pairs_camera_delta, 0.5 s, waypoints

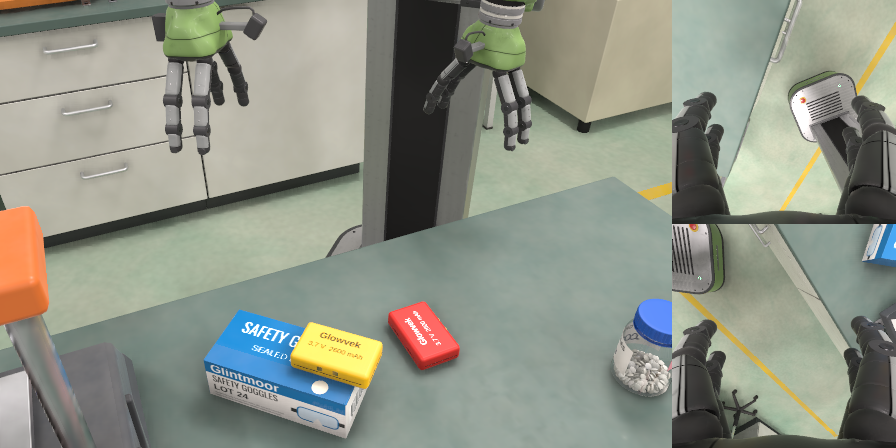R -165 -140 827, 5 83 55, -21 55 -81, 126, tips 18 -74 147, 18 74 147, -18 74 147, -18 -74 147. L 212 -158 952, -10 82 56, -70 -45 55, 126, tips 18 74 147, 18 -74 147, -18 -74 147, -18 74 147. Camera 601, -1 -79 -61

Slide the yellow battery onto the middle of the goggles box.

R: position x=+0 y=+1 z=+0 | L: position x=-98 y=+119 z=-140 rotation rx=-16.1 ry=-15.1 rz=+0.8
